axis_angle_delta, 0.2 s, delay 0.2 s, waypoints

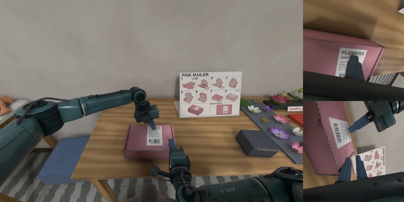R 400 -91 119, 97 3 -25, 24 3 97, 13. L 511 -18 102, -2 -34 -94, -2 -94 34, 0. Base. Camera 117 -1 562, 80 -1 -60, -2 -100 0

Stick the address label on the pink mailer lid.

right position: 2.5 -8.3 0.6; rotation: 0.00 0.00 1.00 3.5; gripper: 5.3
left position: -3.4 0.1 -0.5; rotation: -0.49 -0.22 -0.84 0.8
base: 0.0 0.0 0.0
